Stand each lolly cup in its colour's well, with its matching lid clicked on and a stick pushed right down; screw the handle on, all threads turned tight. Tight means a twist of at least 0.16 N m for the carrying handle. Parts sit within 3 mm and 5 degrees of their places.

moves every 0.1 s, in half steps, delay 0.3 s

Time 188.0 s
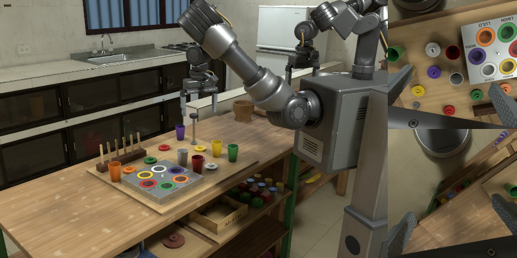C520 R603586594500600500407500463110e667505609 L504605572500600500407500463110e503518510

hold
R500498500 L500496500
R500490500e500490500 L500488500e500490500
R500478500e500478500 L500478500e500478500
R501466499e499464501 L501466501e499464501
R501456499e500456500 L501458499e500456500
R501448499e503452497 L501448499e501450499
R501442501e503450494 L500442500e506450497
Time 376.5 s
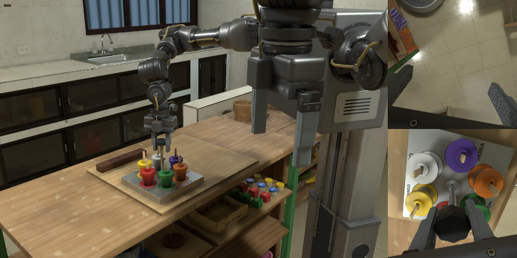C520 R469634554500600500594500466039e480542608 L527551366500600500527500404110e588464359

hold
hold
R500500500500496500500
hold
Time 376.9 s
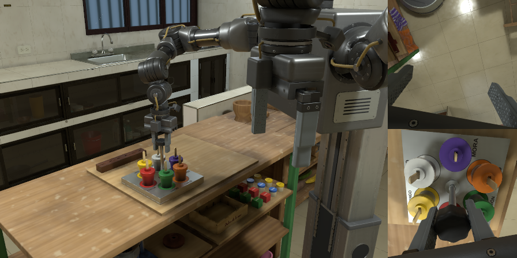C520 R469634553500600500590500457039e480542608 L527551366500600500527500404110e588464359

R500500500500496500521
R500500500500498500500
hold
hold
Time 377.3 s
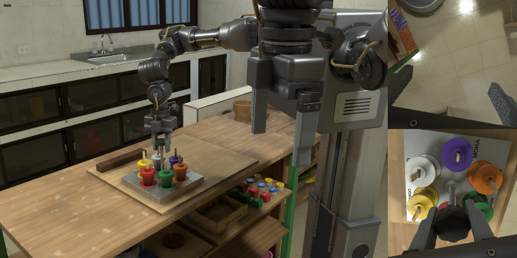C520 R469634553500600500591500459039e480542608 L527551366500600500527500404110e588464359

hold
hold
R500490500
R500470500e496470499
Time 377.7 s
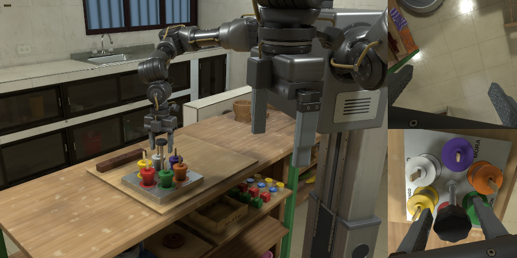C520 R469634553500600500592500460060e480542608 L527551366500600500527500404110e588464359

R500444500e494442500
R500420500e494416500 Le499500499
R503404500e501408504
R503400500e506406500
R500406500e510420501
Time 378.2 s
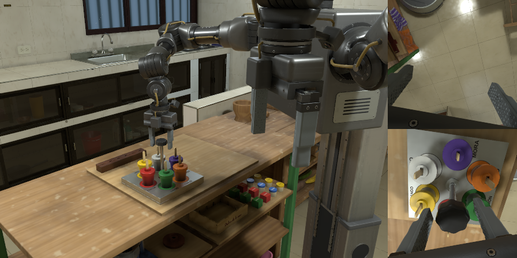C520 R469629553500600500592500460060e479536608 L527551367500600500527500404110e588464359

R500424500e511436503
R500448500e508458500
R500474500e504476499
hold
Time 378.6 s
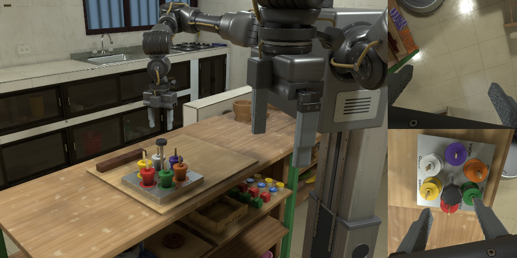C520 R469610553500600500592500460060e480519609 L527551366500600500527500404110e588464359

hold
hold
hold
hold
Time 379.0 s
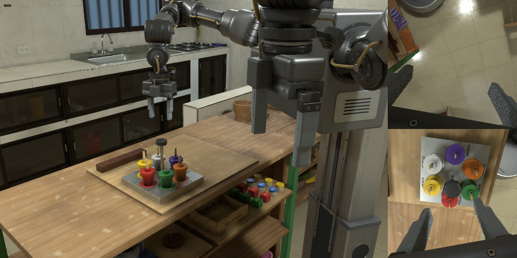C520 R469603553500600500592500460060e482513609 L527551366500600500527500404110e588464359

hold
hold
hold
hold
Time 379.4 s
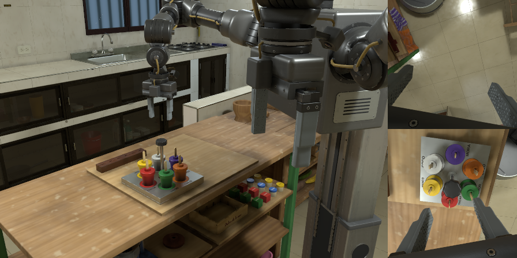C520 R469603553500600500592500460060e482513609 L527551366500600500527500404110e588464359

hold
hold
hold
hold
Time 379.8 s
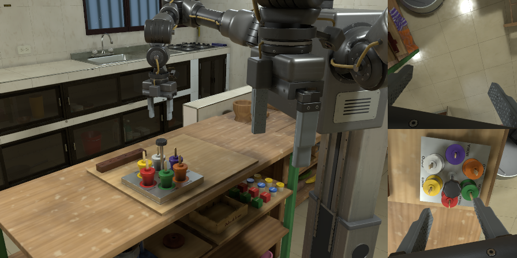C520 R469603553500600500592500460060e482513609 L527551366500600500527500404110e588464359

done
